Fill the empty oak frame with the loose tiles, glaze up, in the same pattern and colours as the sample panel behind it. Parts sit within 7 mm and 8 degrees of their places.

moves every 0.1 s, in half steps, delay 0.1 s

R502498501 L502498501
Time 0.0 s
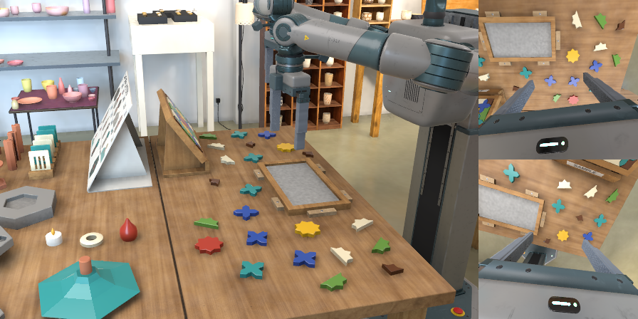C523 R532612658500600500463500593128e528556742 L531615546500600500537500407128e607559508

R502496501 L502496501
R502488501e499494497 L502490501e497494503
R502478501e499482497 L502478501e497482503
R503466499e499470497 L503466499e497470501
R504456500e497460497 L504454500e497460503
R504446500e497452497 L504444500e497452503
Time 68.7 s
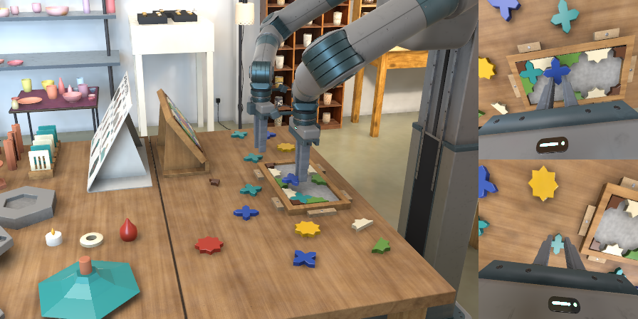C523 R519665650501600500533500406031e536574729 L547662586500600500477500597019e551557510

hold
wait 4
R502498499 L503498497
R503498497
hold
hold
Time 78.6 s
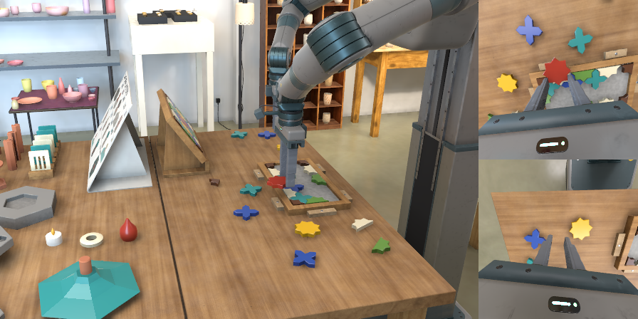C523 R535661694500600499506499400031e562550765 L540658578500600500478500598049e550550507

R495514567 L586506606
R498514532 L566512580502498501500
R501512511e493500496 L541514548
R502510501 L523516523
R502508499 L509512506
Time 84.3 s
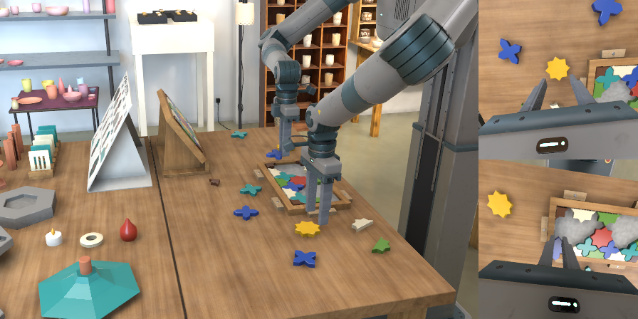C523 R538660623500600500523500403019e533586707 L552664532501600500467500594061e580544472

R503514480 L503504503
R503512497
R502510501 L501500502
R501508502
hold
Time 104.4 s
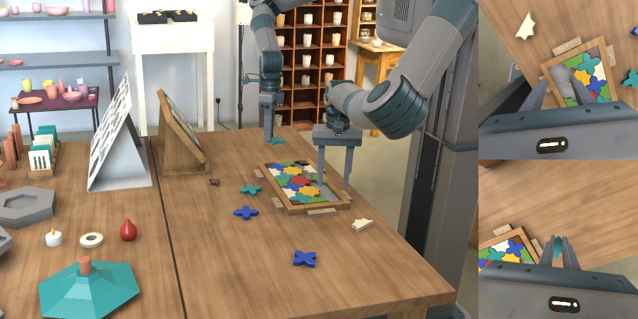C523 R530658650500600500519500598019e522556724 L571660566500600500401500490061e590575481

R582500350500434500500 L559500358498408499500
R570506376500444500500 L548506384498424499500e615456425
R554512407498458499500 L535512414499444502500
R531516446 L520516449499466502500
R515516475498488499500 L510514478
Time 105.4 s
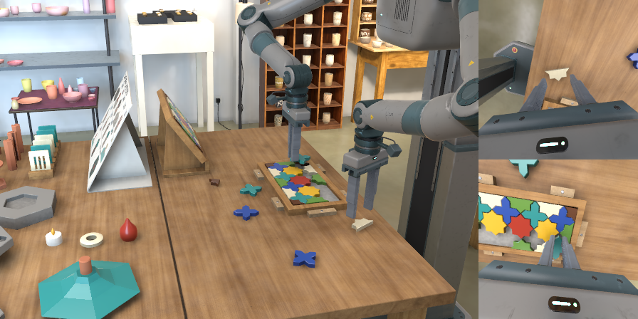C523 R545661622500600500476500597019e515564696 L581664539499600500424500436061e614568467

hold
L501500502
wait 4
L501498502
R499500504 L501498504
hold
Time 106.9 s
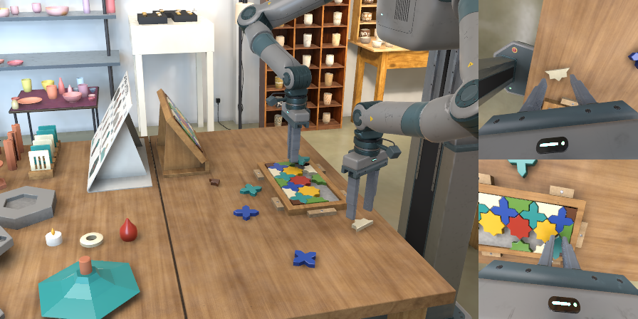C523 R545662622500600500476500597019e515565695 L581666540500600500423500436061e613569467

R502516501 L501532502
R501518502 L501528502500500500500
R503516503 L501522502
R501514502 L501514502
R502510501 L502510501
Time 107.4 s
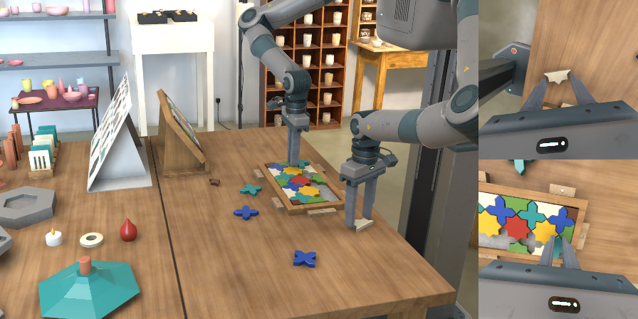C523 R545666622500600500476500597019e516566695 L581671540501600500423500436061e613572469

R502506501
hold
L501498502
hold
hold
R501500502500500500510 L501498502500500500460
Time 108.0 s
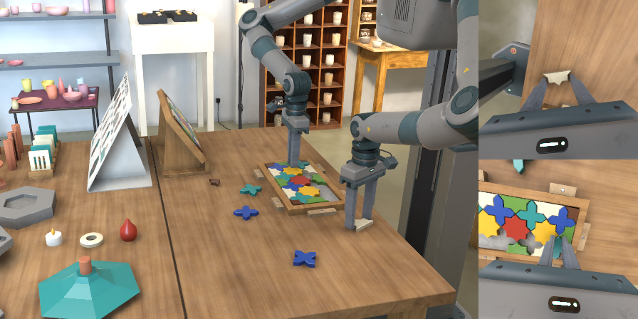C523 R545667622500600500476500597019e516567695 L581672540501600500423500436061e613572469

R501498502500500500508 L499498502500500500460
L499498502500500500460
L499498502500500500490
R499488502 L501488502500500500490
R498468499 L501468502500500500490
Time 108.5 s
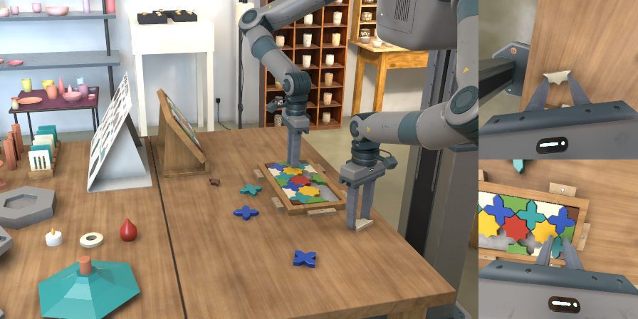C523 R545667622500600501476499597027e516567695 L580672540501600500423501436048e613572469

R475458491500504500500 L497444510500492500500
R440460478500510500500 L491426525500480500500
R400472465500516500508 L481428555500458500500e461514523
R371484455500520500500 L467446591500432500500e440550552
R354492449500524500500 L454468618498410499500e426582584
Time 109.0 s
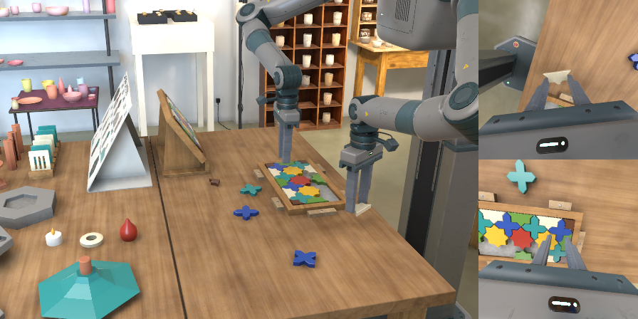C523 R532660618500600501482499598035e512561693 L578660547500600500436500423048e609573471

R349496447500524500500 L447484635498396499500e425602608
R347496447498526501500 L446494639498392499500e434606623
R349496447498526501500 L449498637499394502500e447602629
R351496446498526501500 L457504621499406502500e462588620
R353498446499524502500 L466510596499426502500
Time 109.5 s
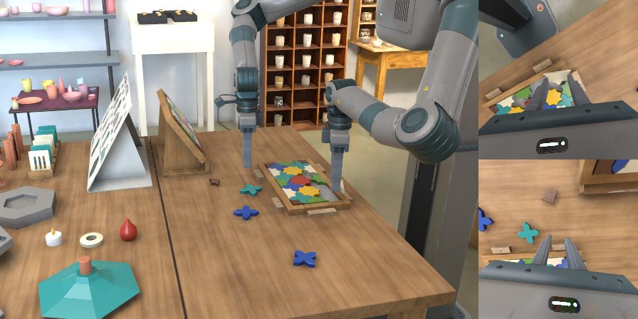C523 R501660607501600501500499600035e509557683 L567659573501600499501499400048e596593494

R368502452499522502500 L479514565499450502500
R394508461499518502500 L489514534501472502500
R428514475 L496514514
R462516486499506504500 L500512506
R485514494 L501510502
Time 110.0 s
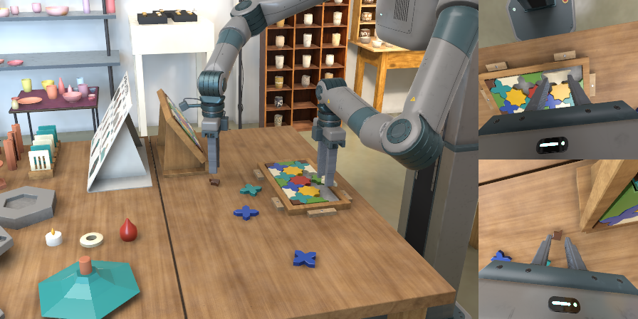C523 R481662599501600500511499599035e510558671 L564662581500600500524500403048e596599503

R498512499
R499510502 L502504501
R501508502 L502502501
R502504501500500500500
hold
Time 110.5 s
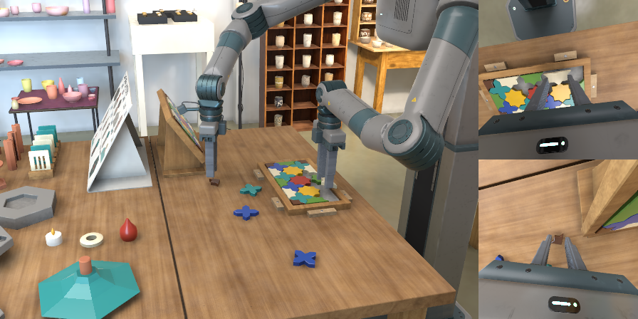C523 R480665599500600500511500599035e510559670 L564663581500600500524500403048e596599503

hold
hold
R501508502500502500500 L502504501
R501518504500506500500 L502510501499500498500
R501526504 L502516499
R501528504 L502520501
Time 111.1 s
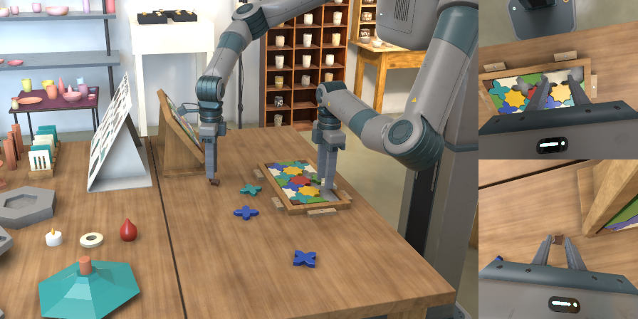C523 R480666599500600500513500599035e511561669 L564664581501600500524500403048e596599503

R501524502 L502522501500500500500
R504520501 L502522501
R502512501 L502518501
L502514501
R501502502
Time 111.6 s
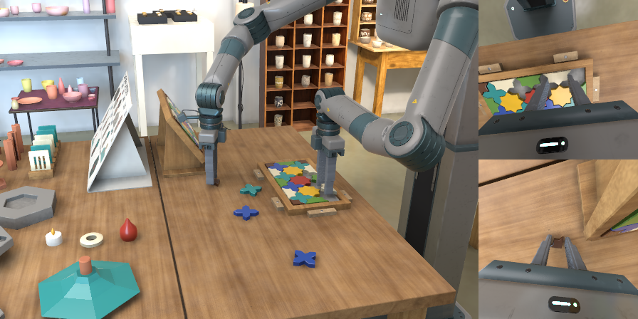C523 R480671600500600500514500599035e512563668 L564668581501600500524500403048e598600503

hold
hold
hold
hold
R502498501500500500465 L500500500500500500510
L500500500500500500508
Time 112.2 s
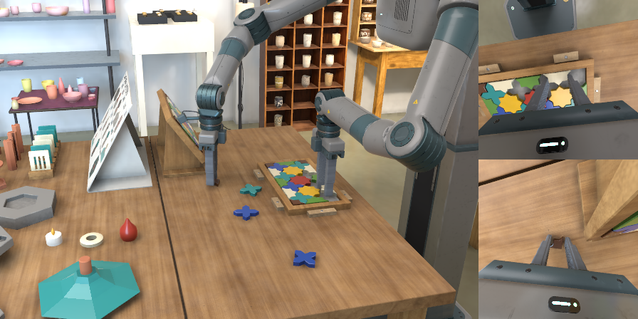C523 R480671600500600500514500599024e512564668 L564669581501600500524500403048e598600503

hold
hold
R502486501 L502486501
R502464501 L502466501
R515440498500506500500 L493450480499510502500
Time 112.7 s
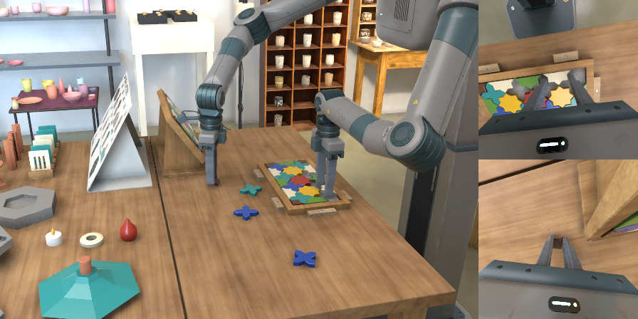C523 R480670600500600500514500599023e512563668 L564667581501600500524500403056e598600503

R538422489500514500500 L482448443500526500500
R573426476500526500500 L468458402500544500474e484424413
R611448464500540500500 L458474371500558500500e494404393
R640470455500552500500 L451488352500566500500
R659488449501560498500 L449494343500568500500
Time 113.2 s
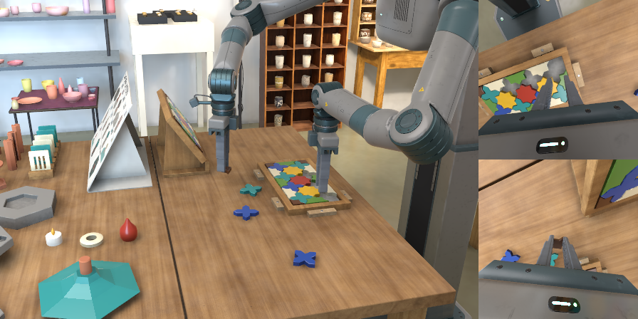C523 R495658595499600500533500594023e509558672 L558660562501600500495500400030e596586487

R665494447501562498500 L447496341500570500500
R667496447498564499500 L447496341500572500500
R667498447498564499500 L447496341500572500500
R667498447498564499500 L445496340500572500500
R667498447500564500500 L447498343500570500500
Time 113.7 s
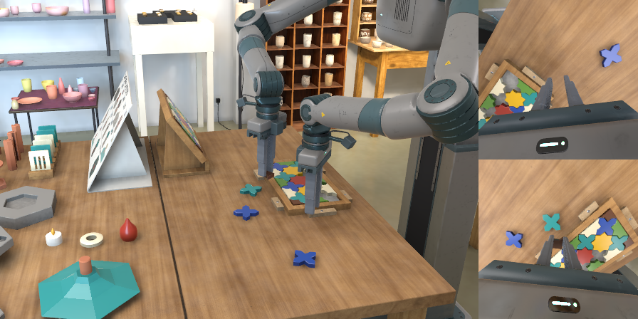C523 R528658584500600500569500572023e514567664 L547660530501600500449500414030e601568471

R667498447500564500500 L448498347500570500500
R665498449500562500500 L454502363500562500500
R662498450500562500500 L463506391499550502500e503464482
R644502456498556499500 L476512425499534502500
R618508463498546499500 L488514461
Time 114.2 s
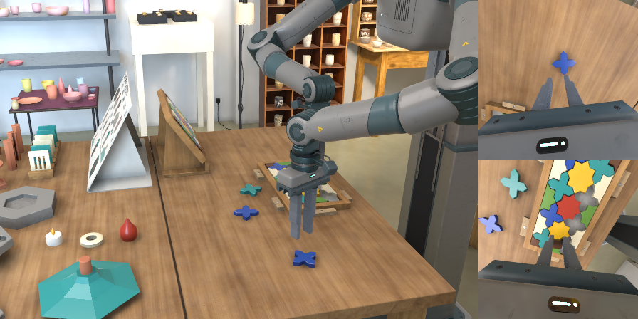C523 R560658573500600501593500537023e526581650 L538662505501600500420501440030e604558465

R581514476498530499500 L496514484
R547514488 L499510498
R519514497500508500500 L499508502
R508512500 L499506502
R504510501 L501504502
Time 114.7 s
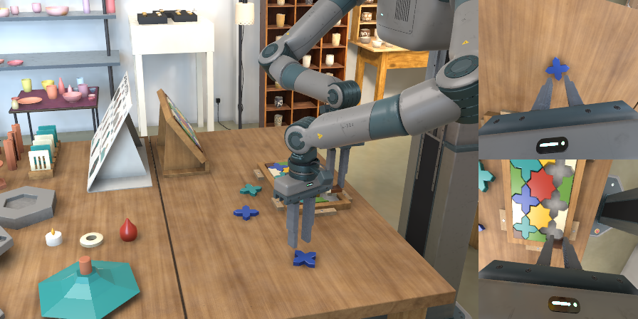C523 R570661570500600500597500524023e533587646 L537664503501600500418501443030e604559465

R501508502
hold
hold
L501498502
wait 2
R499504502 L501508502500502500500
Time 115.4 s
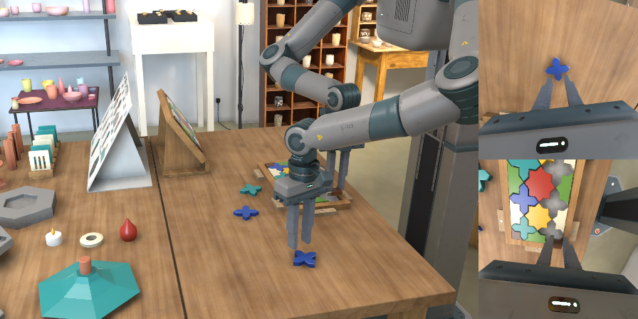C523 R570662570500600500597500524023e533588646 L537665502501600500418500443030e604559465

R500510500 L501516502
R500516500 L501524504
R502518501 L501528502499502502500
R501520502 L501524502
R501518502 L502520501
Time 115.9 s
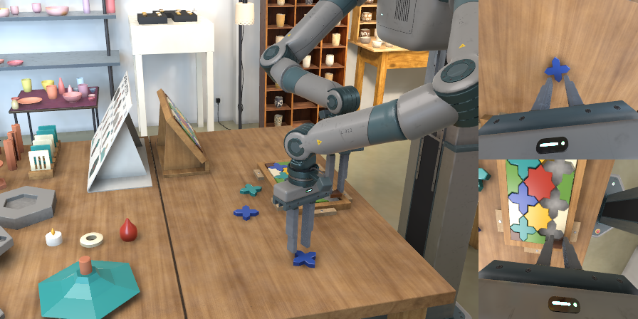C523 R570665570500600500597500524023e534589646 L537669503501600500417500444030e603562467

R501516502 L499512502
R501512502
R501508502 L501502502
hold
hold
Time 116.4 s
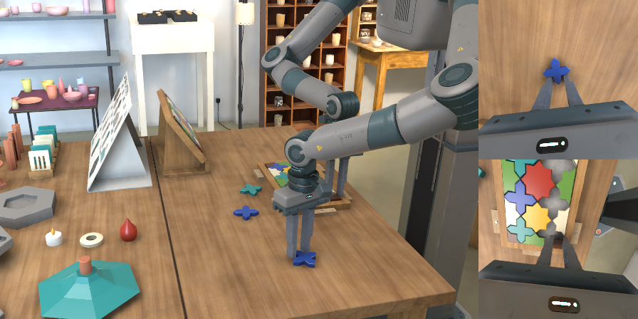C523 R570668570500600500597500524023e535590646 L537671503500600500417500444030e603563467

hold
R501498502500500500510 L501498502500500500470
R501498502500500500508
hold
hold
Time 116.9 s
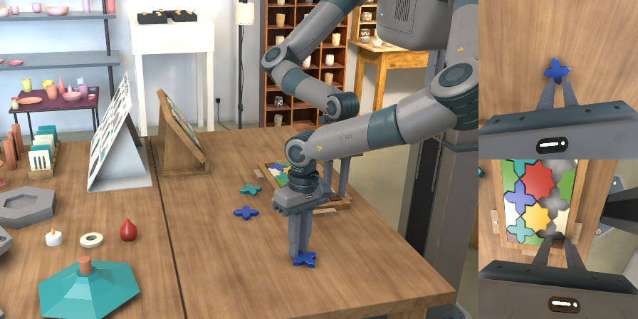C523 R570668570500600500597500524031e535590646 L537671503500600500417500444019e603563467

R501494502 L501494502
R497476503 L501478502
R485456508 L503458505500502500500
R444452522498498499500 L508436517500510500500
R400462540500496500500 L516424533500524500500
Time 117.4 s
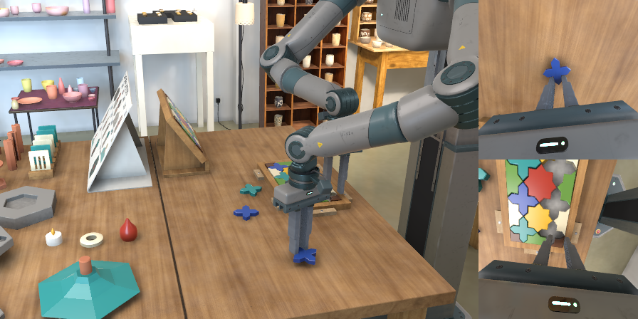C523 R567663571500600500597500524031e532587647 L538667503500600500416500445019e604561466

R361476554500494500500 L528432565500550500500
R341488561500492500500 L543452596501574498500
R330494564500492500500 L555474620499592498500e470500511
R328496564500492500500 L562486631500602500500e462508519
R328498564500492500500 L565494635500606500500
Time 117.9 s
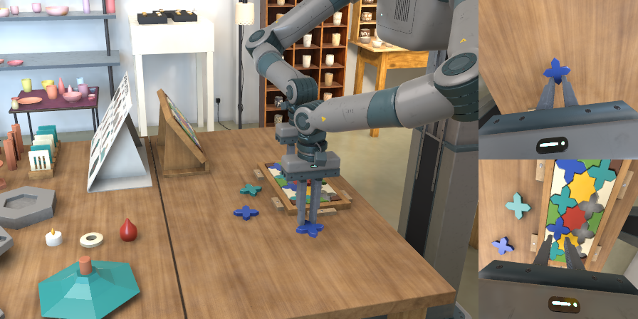C523 R537661582500600500596500529031e520577663 L545658521500600500400500491019e601558466

R334500563 L565496635500606500500
R357506555500494500500 L565498637501608498500
R389512543 L565498637501606498500
R433514526498496501500 L565498637501608498500
R467514514 L565498635501606498500
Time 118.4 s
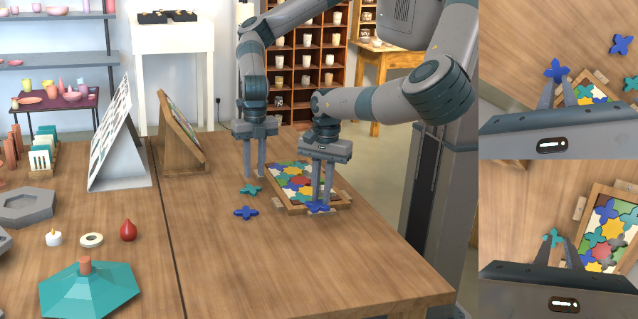C523 R510662591501600500595499533031e515570672 L558658548500600500420500560019e590564474

R488512505 L562498631500602500500
R497512503 L559500621500594500500
R501508502 L548506598500578500500
R501506502 L536512574502558499500
L521514545501536498500
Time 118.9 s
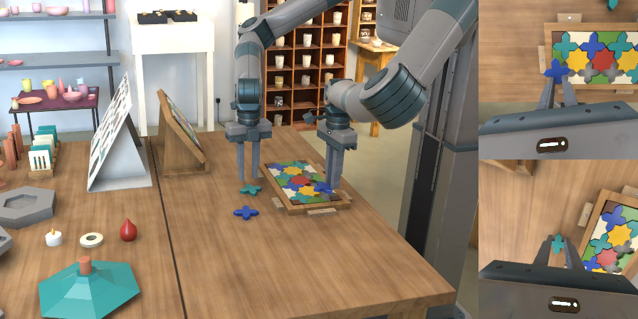C523 R508665592500600500594500533031e516571673 L568659570500600499470501595019e575570489

L513514522
L506512510
L503512503
hold
L502506501
